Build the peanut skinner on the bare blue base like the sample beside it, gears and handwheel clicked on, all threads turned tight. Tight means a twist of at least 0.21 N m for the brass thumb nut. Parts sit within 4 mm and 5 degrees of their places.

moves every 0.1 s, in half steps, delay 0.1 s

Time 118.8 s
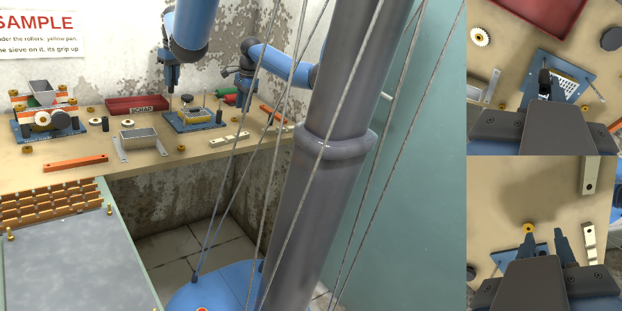C531 R523627550500600500548500412035e575569490 L455611552500600500569500573020e477553475

L505502494
L504500495
L500500500
hold
hold
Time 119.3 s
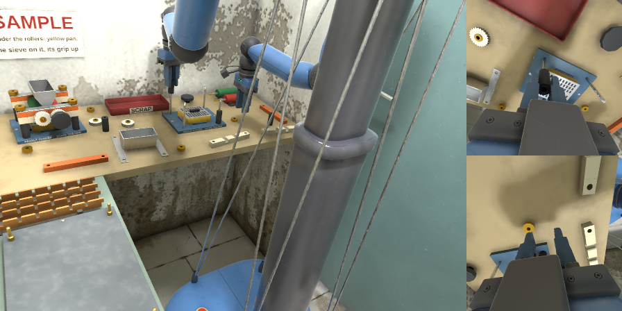C531 R523627550500600500548500412035e575569490 L455612552500600500569500573020e477553475

hold
hold
L500520500
L499542498
L499550498
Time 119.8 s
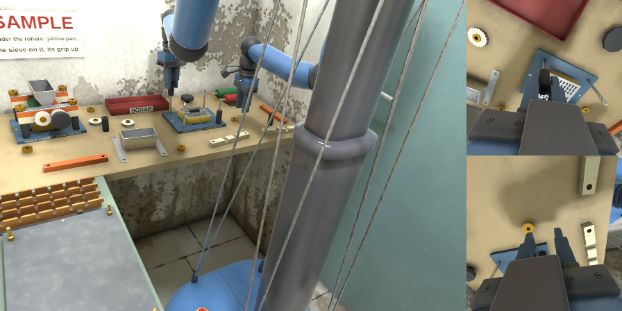C531 R523627550500600500548500412035e575569490 L455615552500600500569500573020e477553475

L500550500
L500550500
L500550500
L500544500
L500536500
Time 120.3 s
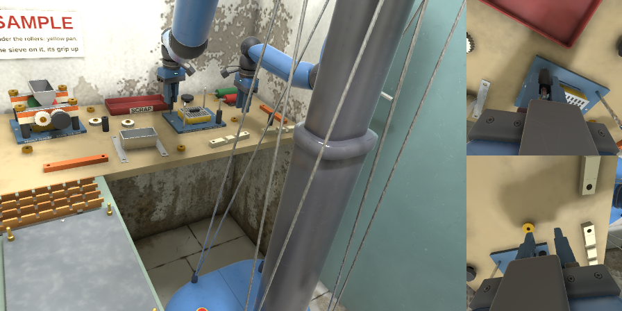C531 R523627550500600500548500412035e575569490 L455629552500600500569500573020e476552477

L502522499
hold
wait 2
L500498500500500500514
hold
hold
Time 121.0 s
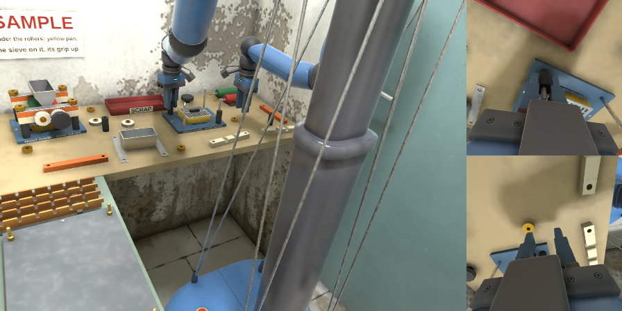C531 R523627550500600500548500412035e575569490 L455633552500600500569500573020e476551479

hold
hold
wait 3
L500468500
L499436498
L496418495
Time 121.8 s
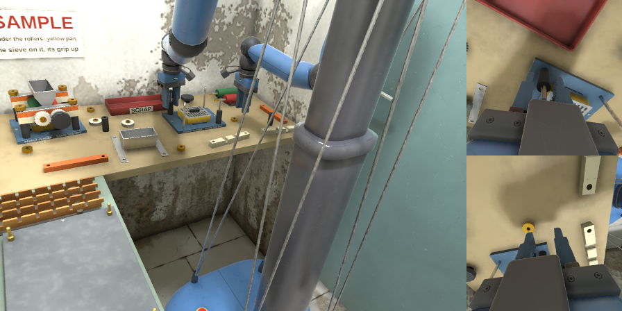C531 R523627550500600500548500412035e575569490 L455630552500600500569500573034e476551478

L490410490
L477418480
L462436466499500498510
L448464455499502498500
L437490445499506498500
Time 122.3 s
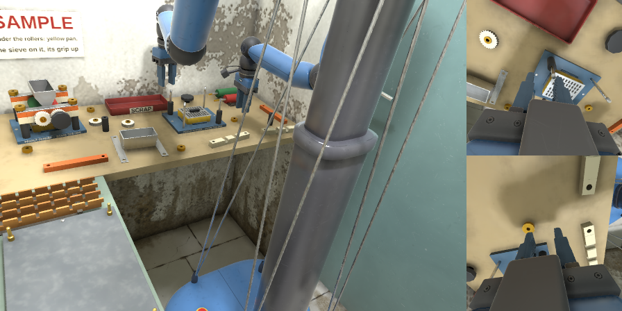C531 R523627550500600500548500412035e575569490 L450609548500600500569500572034e475555472

L428512439500514500500
L423526436498522501500
L421532432498526501500
L421534432500528500500
L421534432500530500500
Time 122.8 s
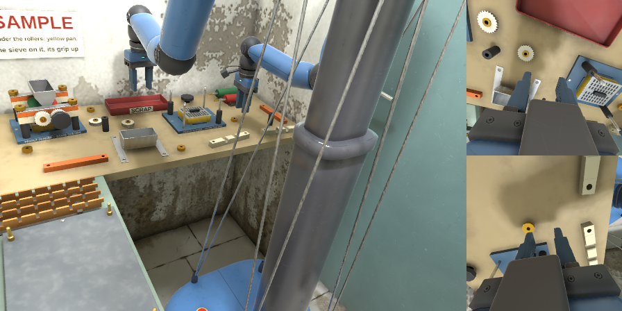C531 R523627550500600500548500412035e575569490 L430612531500600500579500561044e470559462

L422534434498528501500
L427534438500520503500
L433536443501514502500
L455538461500510500500
L481538482
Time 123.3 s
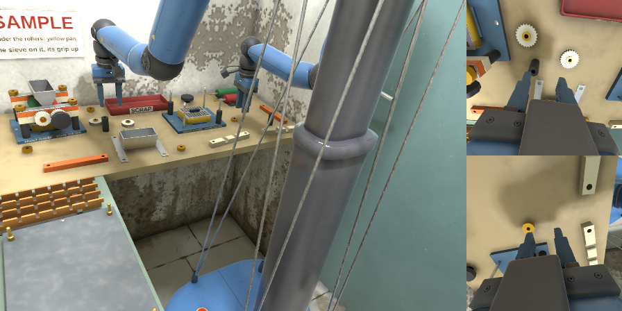C531 R523627550500600500548500412035e575569490 L409622513500600500591500542044e463560454

L495522496
R501500502 L500506500
hold
hold
L500516500
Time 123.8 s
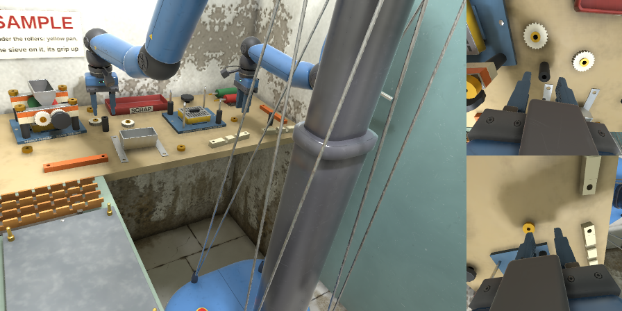C531 R523627551500600500548500412035e575569490 L407628511500600500592500540044e462560454

L502534499
L502540499
L500534500
L500520500
L500506500
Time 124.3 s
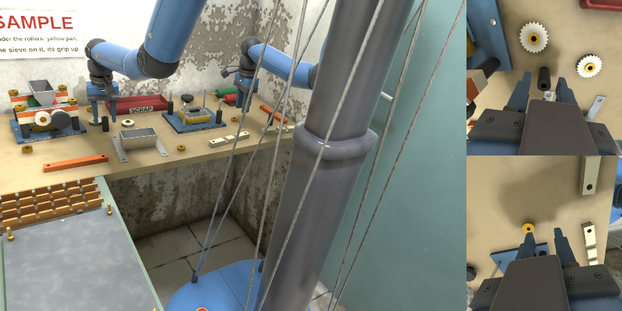C531 R523627551500600500548500412035e575569490 L407636510500600500592500540044e461559455

hold
L500498500500502500460
L500498500500502500460
L500500500500500500460
hold
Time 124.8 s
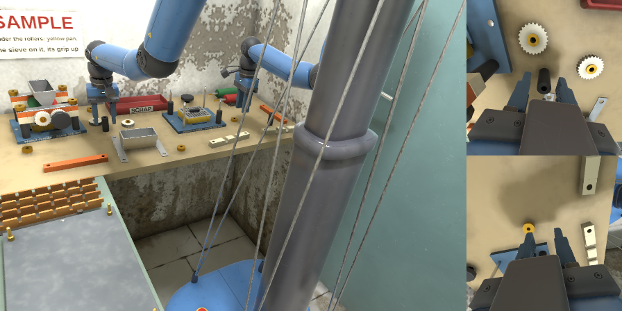C531 R523627550500600500548500412035e575569490 L407636511500600500592500539044e461559455

L500500500500500500463
hold
hold
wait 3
L508478501500504500500
L521458504500510500500
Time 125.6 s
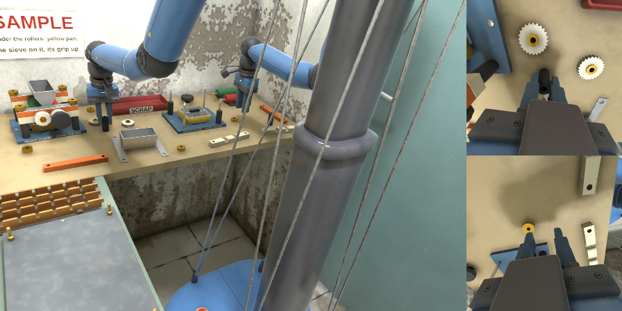C531 R523627551500600500548500412035e575569490 L407636511500600500592500539020e461559455

L549452511500526500500
L576454517500540500500
L590456519500552500500
L594456521500560500500
L595458523499564498500
